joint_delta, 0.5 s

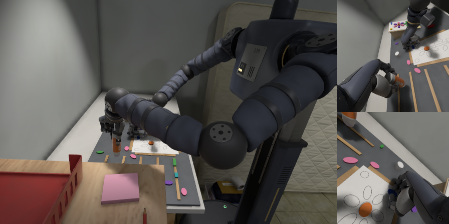R joints 36 47 -73 104 16 -61 73, 487 -205 11, -5 1 -100, 100 -6 -5, 4, tips 17 32 106, 18 58 108, 6 44 69, -9 41 62, -21 40 56. L joints 57 22 -66 78 75 -59 -29, 570 3 133, 0 0 -100, -29 96 0, 22, tips 16 -30 124, 23 -67 125, 6 -67 125, -10 -43 56, -22 -42 51. Torso joints 750. Base. Camera 509 637 531, -17 -90 -40, -98 15 9

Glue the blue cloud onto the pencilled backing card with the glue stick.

R500502501504501497499503t500498500i500502500m500500500r500500500l500500500 L500501500502500500501485t502474490i498514496m500512496r500500500l500500500 B500500500
